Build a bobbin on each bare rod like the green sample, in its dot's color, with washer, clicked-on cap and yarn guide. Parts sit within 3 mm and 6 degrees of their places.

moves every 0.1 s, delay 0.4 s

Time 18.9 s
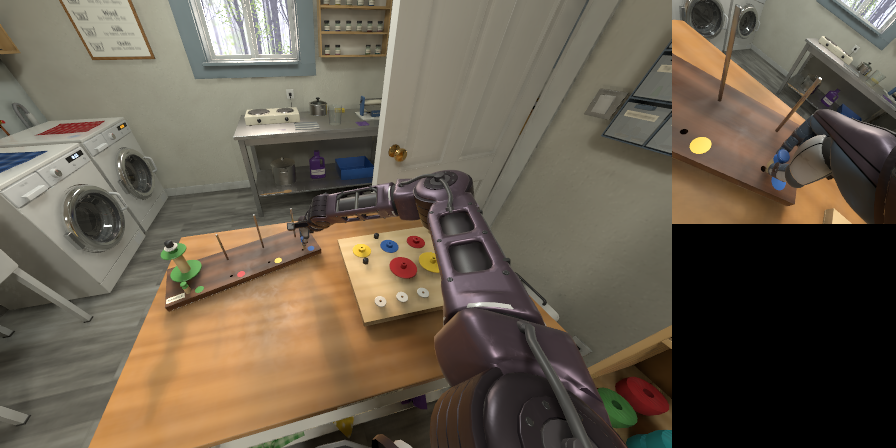C539 R475620376484598494465500594003t513529604i513550605m506538553r491536547l482535543e546551328 E468539

R500499499
R500500499
R499502499
R499504498
R499504498
R500499499
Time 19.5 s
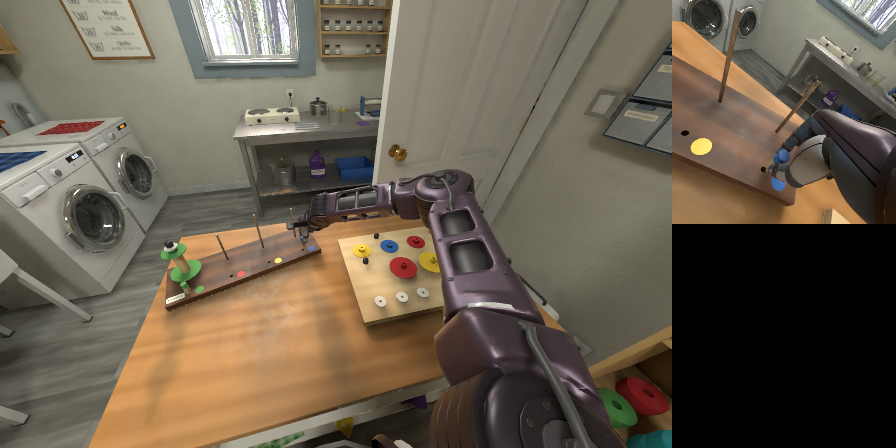C539 R475619376484598494465500594003t513529604i513550605m506538553r491536547l482535543e546551328 E468539

hold
hold
hold
hold
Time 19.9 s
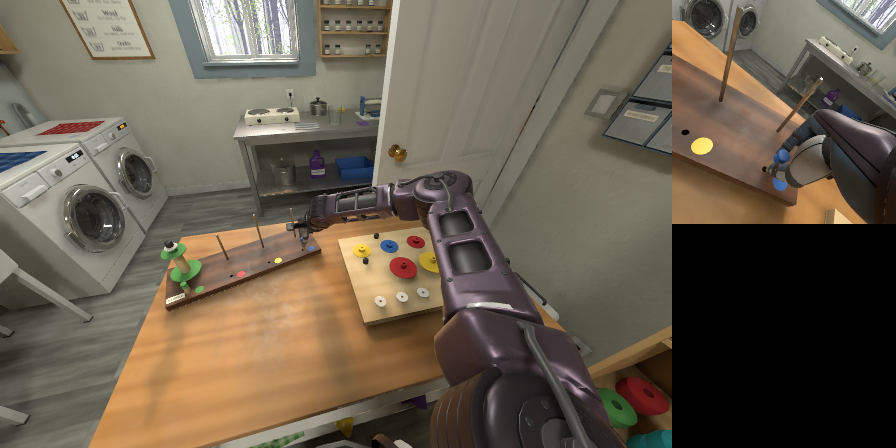C539 R474620376483598494465500594003t513529604i513550605m506538553r491536547l482535543e546552329 E468539

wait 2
R500500498
hold
R500501498
R500502499
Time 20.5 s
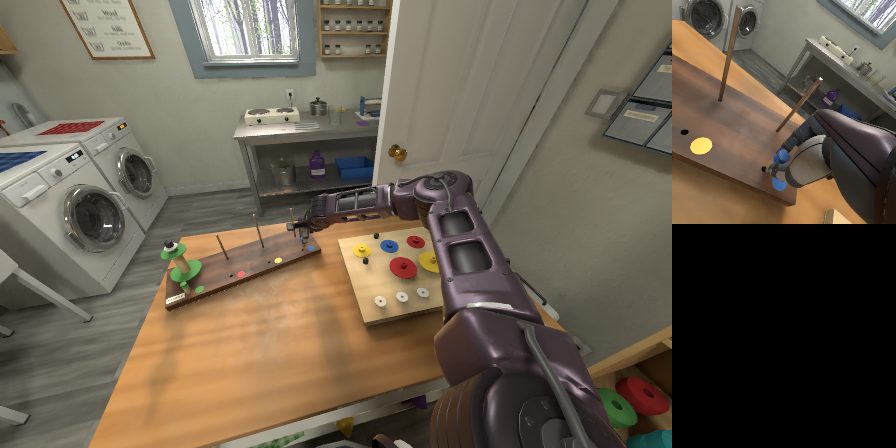C539 R475620376484598494465500594003t513529604i513550605m506538553r491536547l482535543e546552328 E468539

R500503499
R500499499
hold
hold
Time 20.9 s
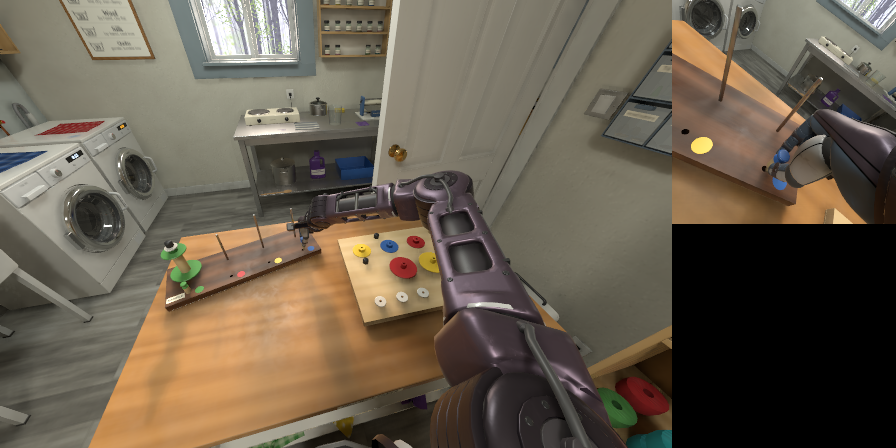C539 R475620376484598494465500594003t513529604i513550605m506538553r491536547l482535543e546552329 E468539

hold
hold
hold
R499498499
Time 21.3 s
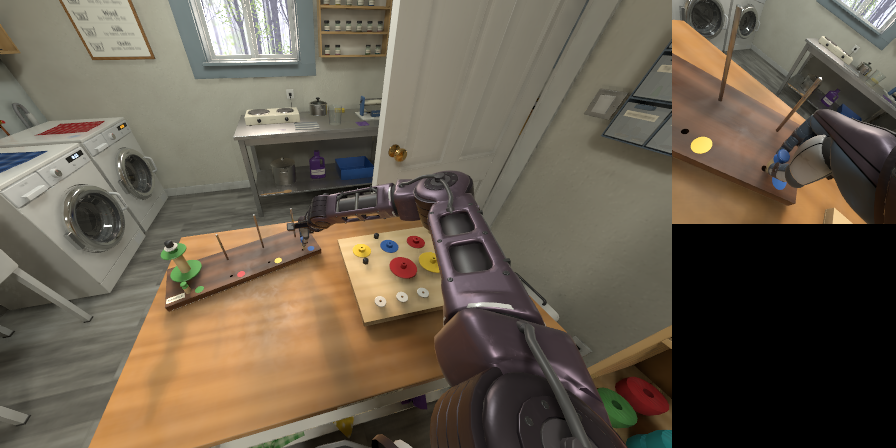C539 R475620376484598494465500594003t513529604i513550605m506538553r491536547l482535543e546552328 E468539

R499496499499500500500
hold
hold
hold
hold
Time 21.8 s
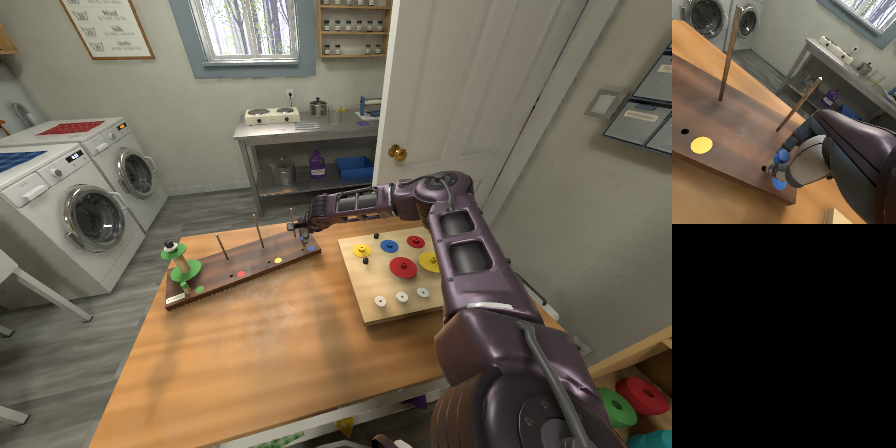C539 R475620376484599494465500594003t513529604i513550605m506538553r491536547l482535543e546552328 E468539

R499501498501500500500
R498502498
R498504498
R499504499
R500499499
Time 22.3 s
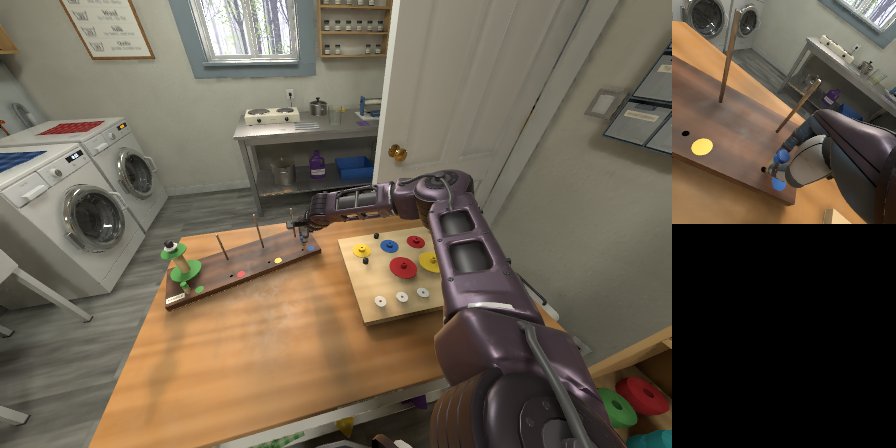C539 R475620376484598494465500594003t513529604i513550605m506538553r491536547l482535543e546551328 E468539

hold
hold
hold
hold
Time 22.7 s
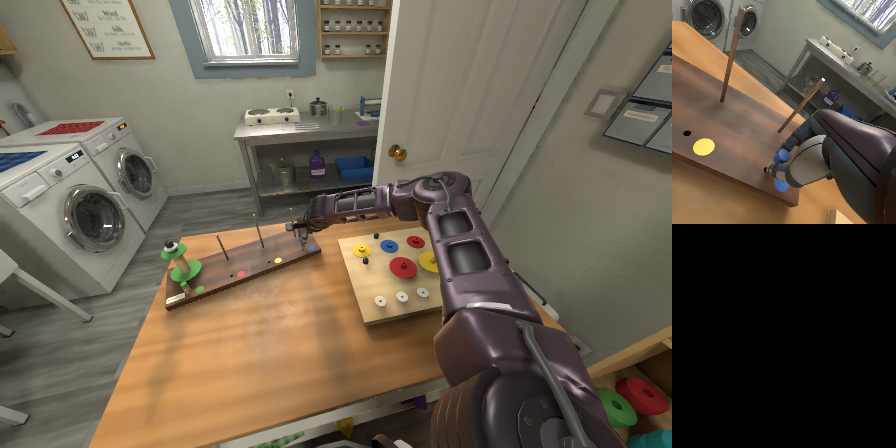C539 R474620376484598494465500594003t513529604i513550605m506538553r491536547l482535543e546552329 E468539

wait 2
R499500499
R499501498
hold
R500502499
R500504499
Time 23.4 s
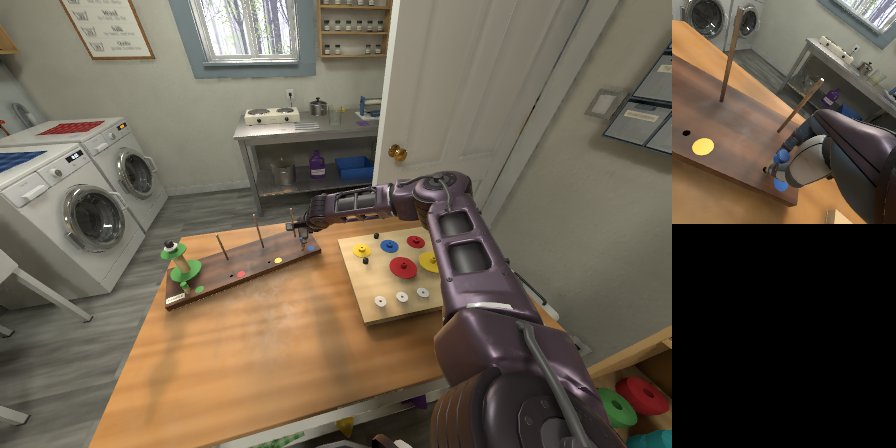C539 R474620376484598494465500594003t513529605i513550605m506538553r491536547l482535543e546552329 E468539

R500499499t500513496i502489496
R500499499
hold
hold
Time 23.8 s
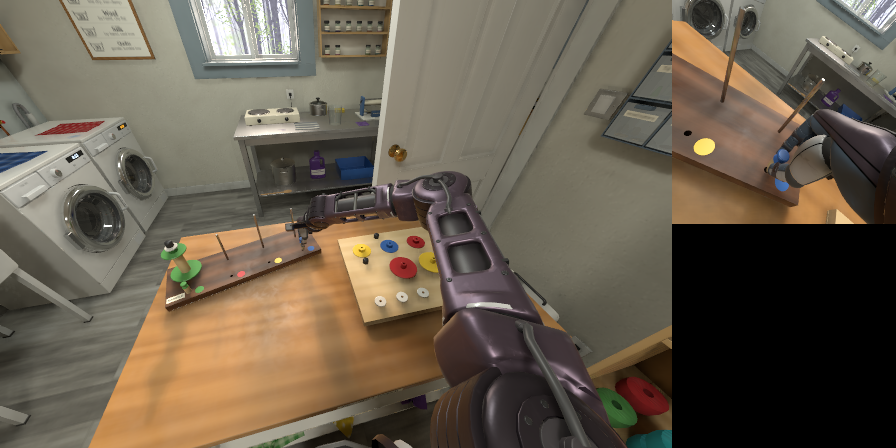C539 R474620376483598494465500594003t513529604i513550605m506538553r491536547l482535543e546552329 E468539

hold
hold
R500497499
R500495499
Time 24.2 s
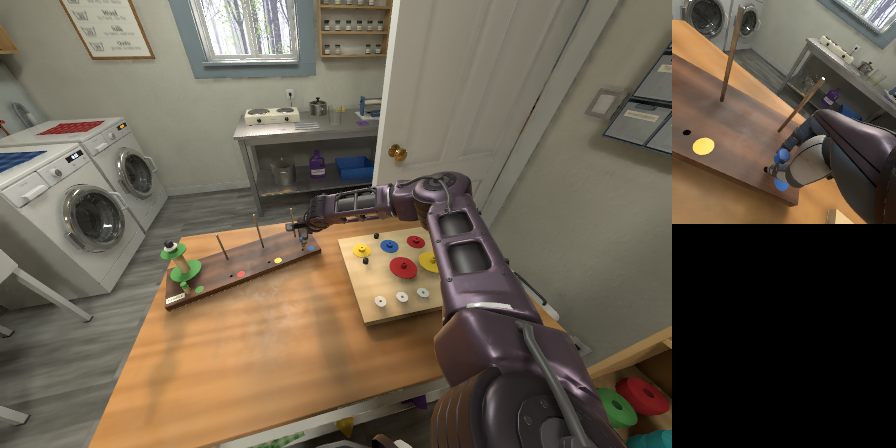C539 R474621376484598494465500594003t512529605i513550605m506538553r491536547l482535543e546552328 E468539

hold
hold
hold
hold
R498501498
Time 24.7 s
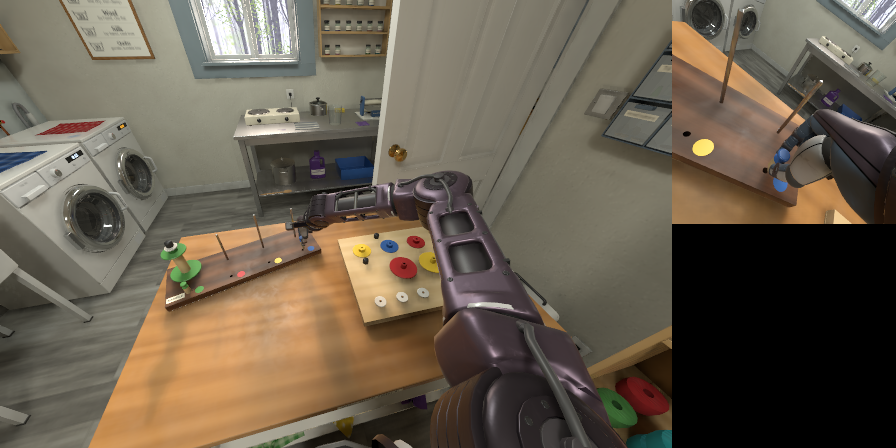C539 R474619376484598494465500594003t512529605i513550605m506538553r491536547l482535543e546552328 E468539

R498503497
R497504496
R497504496t502513496
R498504497
R499504498
R500504499
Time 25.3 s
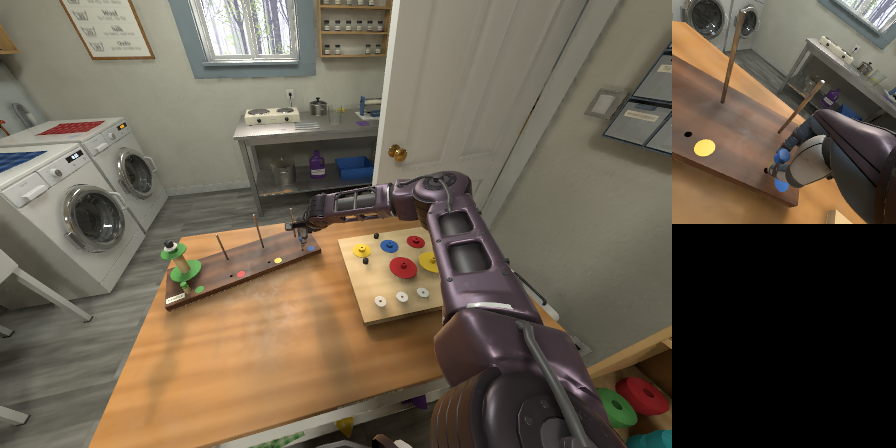C539 R474620376484598494465500594003t512529605i513550605m506538553r491536547l482535543e546552329 E468539

R500505499
R499505498
R500499499
R500498499
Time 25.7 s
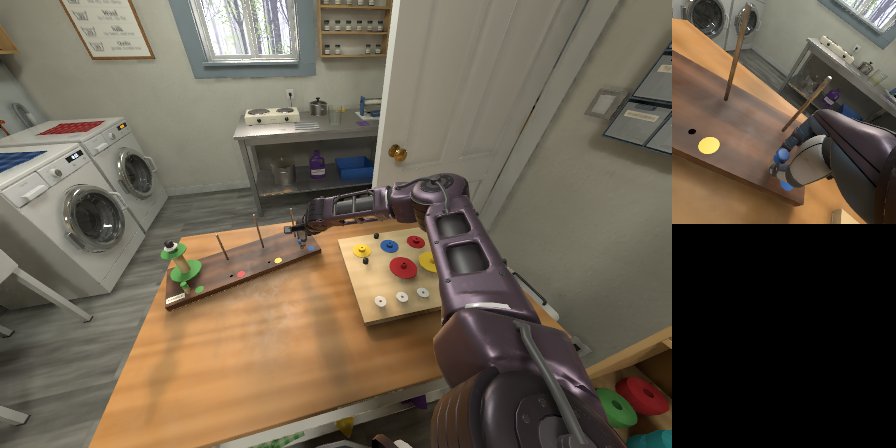C539 R473622375484598494465500594003t512529604i513550605m506538553r491536547l482535543e545553329 E468539

R499499499
hold
hold
hold
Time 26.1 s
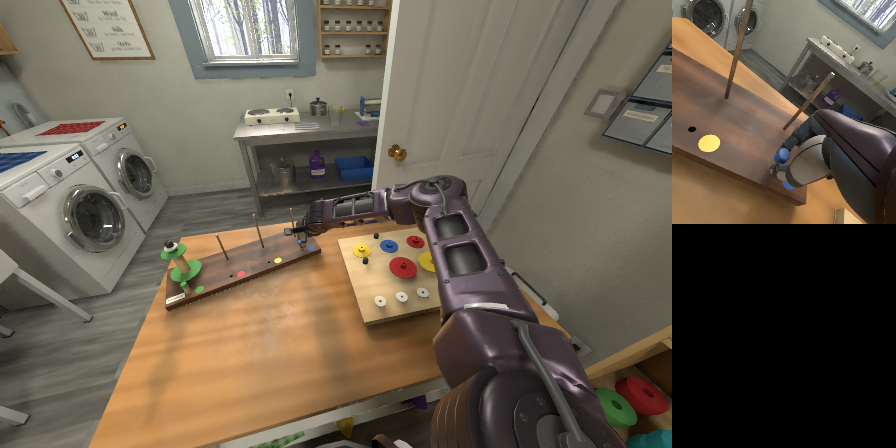C539 R473623375484598494465500594003t512529604i513550605m506538553r491536547l482535543e545554329 E468539

Rt503513496
hold
R500500498
R500501499
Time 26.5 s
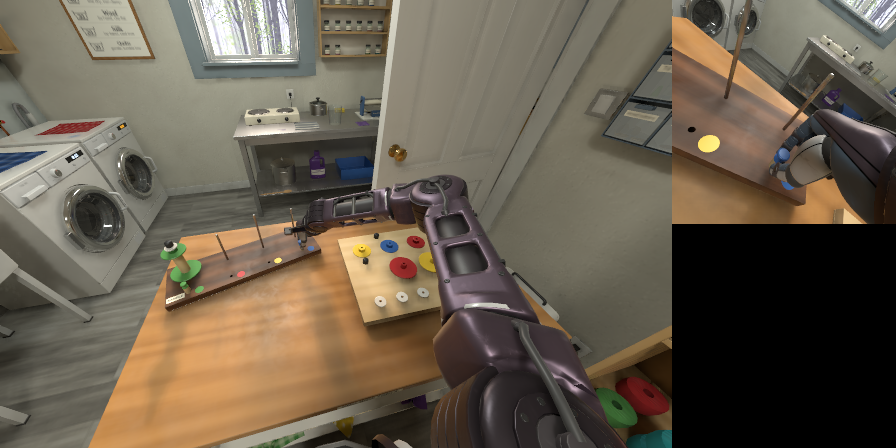C539 R473623375484598494465500594003t512529604i513550605m506538553r491536547l482535543e545554329 E468539

R500502499
R499503499
R500499499
R500499499
hold
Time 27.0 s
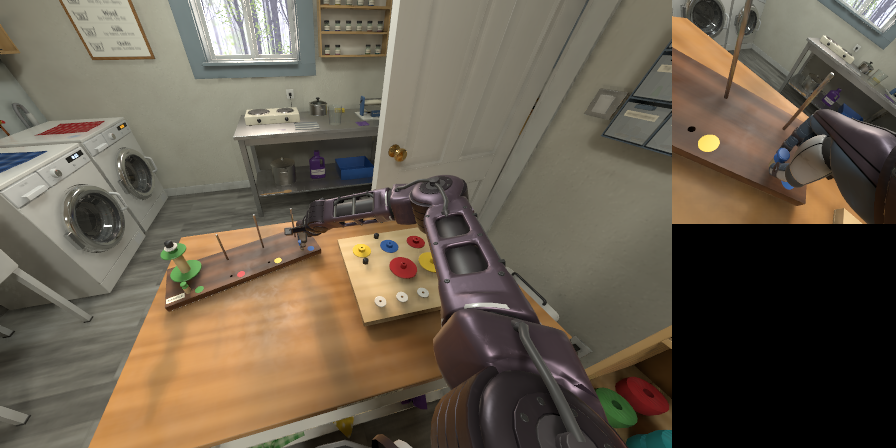C539 R473623375484598494465500594003t513529605i513550605m506538553r491536547l482535543e545554329 E468539

hold
hold
hold
R499498499
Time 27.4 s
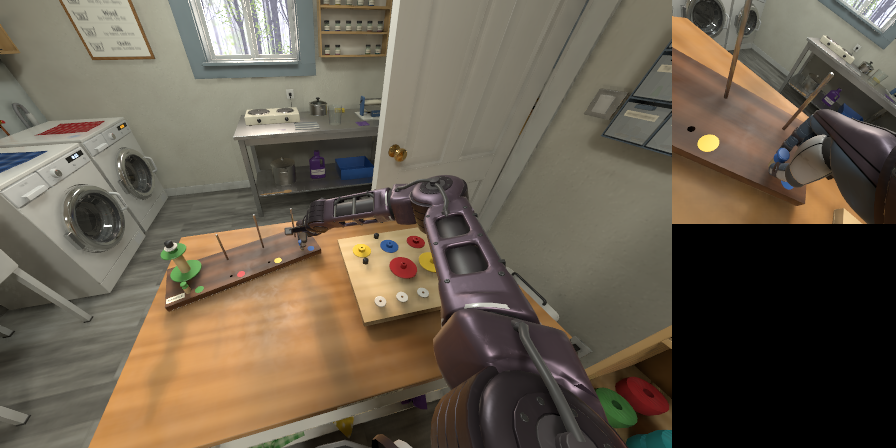C539 R473623375484598494465500594003t513529605i513550605m506538553r491536547l482535543e545554329 E468539

R499496498
hold
hold
hold
R500499499
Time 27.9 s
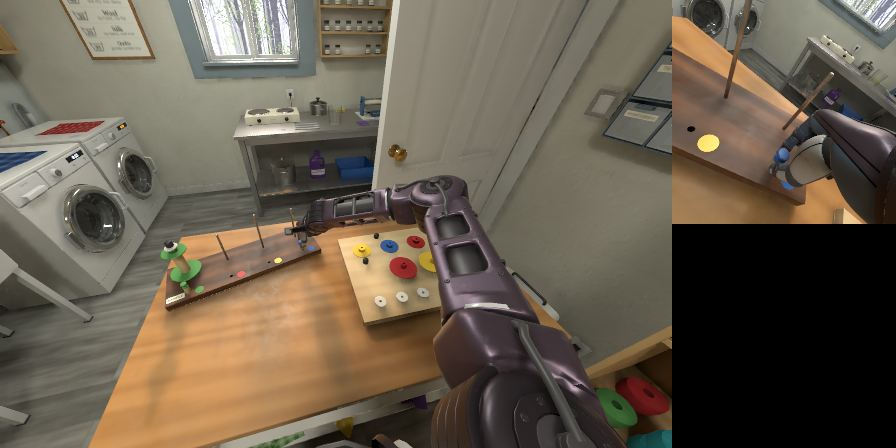C539 R473623375484598494465500594003t513529605i513550605m506538553r491536547l482535543e545554329 E468539

hold
hold
R499501500
R498502500
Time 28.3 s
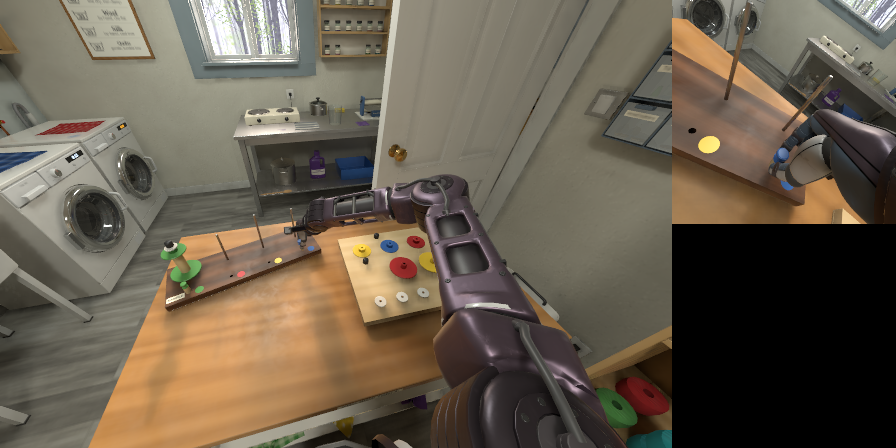C539 R473622375484598494465500594003t513529605i513550605m506538553r491536547l482535543e545553329 E468539

R499503499
R500499499
hold
R499499499
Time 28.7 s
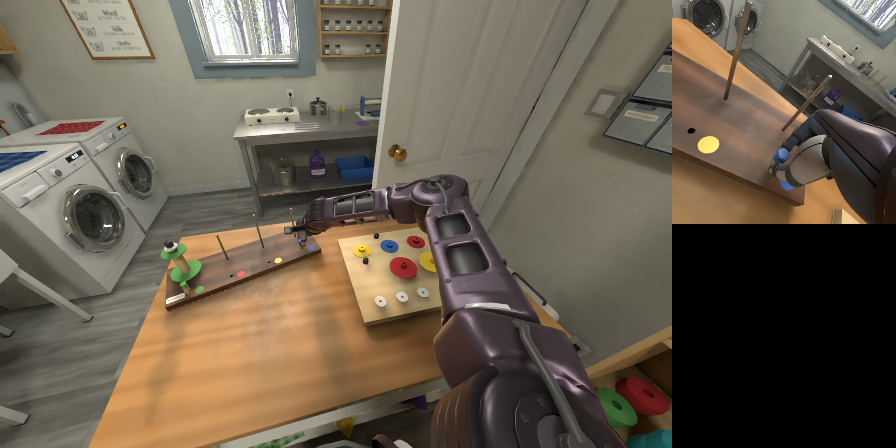C539 R473623375484598494465500594003t513529605i513550605m506538553r491536547l482535543e545554329 E468539

hold
hold
hold
hold
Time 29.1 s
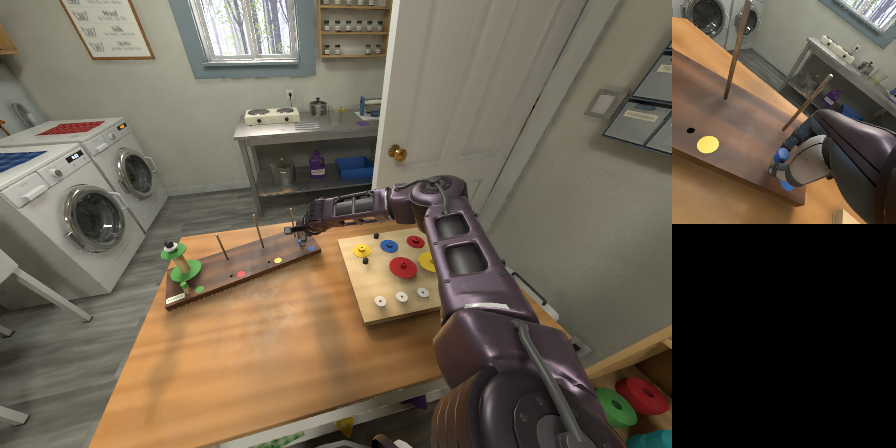C539 R473623375484598494465500594003t513529605i513550605m506538553r491536547l482535543e545554329 E468539

R499500499
R499501499501500500500
hold
R500502499
R500503499
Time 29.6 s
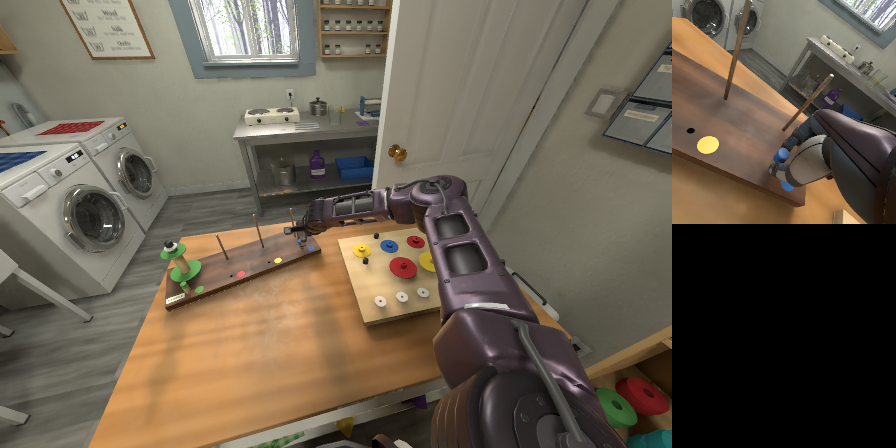C539 R473623375484598494465500594003t513529605i513550605m506538553r491536547l482535543e545554329 E468539

R499499499
R499499499
hold
hold
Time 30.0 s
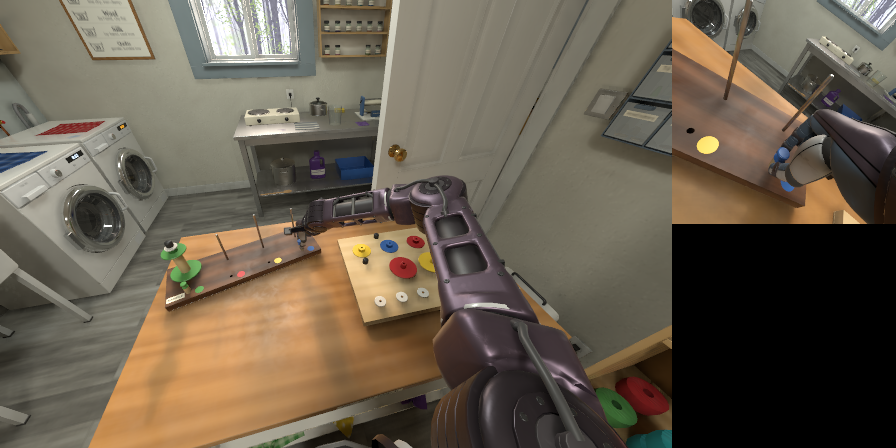C539 R473623376484598495465499594003t513529605i513550605m506538553r491536547l482535543e545554329 E468539

hold
hold
R499498499
R500496499
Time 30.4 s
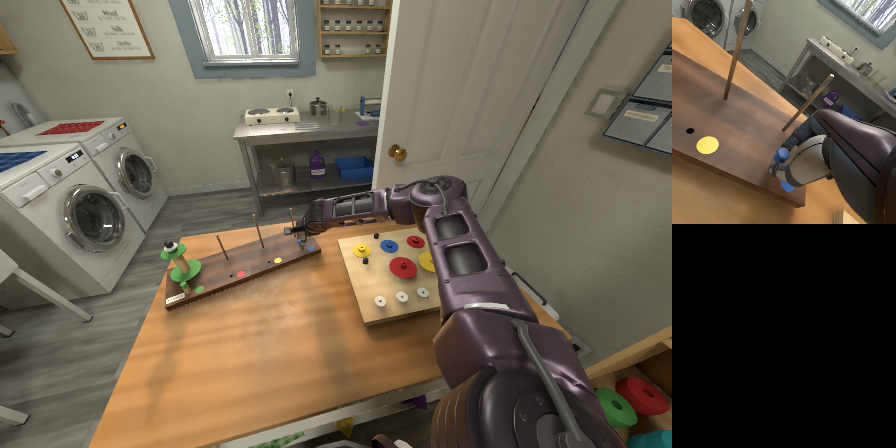C539 R473623376484599495465499594003t513529605i513550605m506538553r491536547l482535543e545554329 E468539

hold
R500497499500500500500
hold
hold
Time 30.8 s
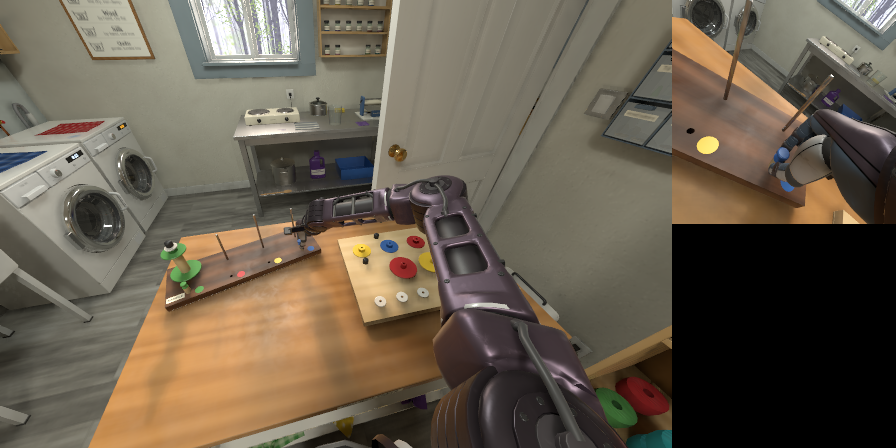C539 R473622375484599494465500594003t513529605i513550605m506538553r491536547l482535543e545554329 E468539

hold
R500500498
R501501498
R501503498
